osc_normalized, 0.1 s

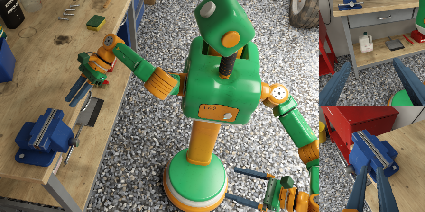R 240 -478 1069, 58 -55 -61, -61 -78 12, 16. L 363 64 926, -29 -89 -35, -96 29 6, 80. Camera 717 -106 1709, -61 -11 -78, -17 99 0

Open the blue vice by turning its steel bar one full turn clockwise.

[0.039, 0.015, -0.019, 0.003, -0.015, -0.100, 1.00, 0.000, 0.000, 0.000, 0.000, 0.000, 0.000, -1.00]
